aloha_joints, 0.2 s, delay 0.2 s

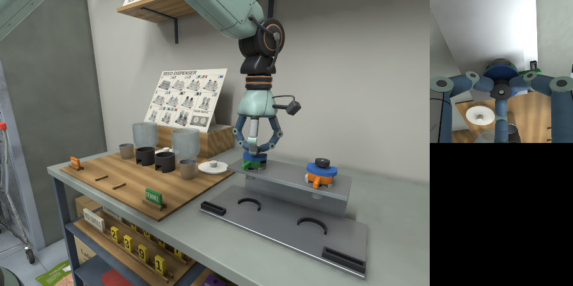R joints 25 28 85 4 59 -164, 490 -231 150, 0 0 -100, -73 68 0, 23, tips 0 -20 132, 18 10 132, -16 9 132. Torso joints 276. Base. Camera 15 -434 311, 80 54 -26, 56 -83 0
[0.440, 0.494, 1.488, 0.069, 1.036, -2.865, 0.17, 0.000, -0.020, 0.132, 0.018, 0.010, 0.132, -0.016, 0.009, 0.132, 0.276, 0.000, 0.000, 0.000]

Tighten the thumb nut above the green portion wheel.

[0.440, 0.496, 1.485, 0.069, 1.037, -2.524, 0.04, 0.000, -0.010, 0.127, 0.004, 0.002, 0.123, -0.003, 0.002, 0.123, 0.276, 0.000, 0.000, 0.000]
